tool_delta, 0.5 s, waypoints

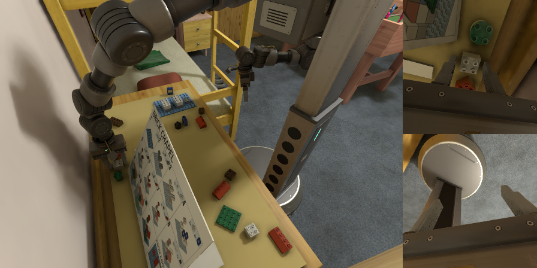R 234 644 930, 18 98 0, 14 -3 99, 110. L -327 633 461, 1 100 0, -93 1 -37, 48. Base. Camera 665, -1 72 69, 100 1 0

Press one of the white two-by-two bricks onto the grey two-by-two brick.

R500500500 L500500505500500501460 B500500500
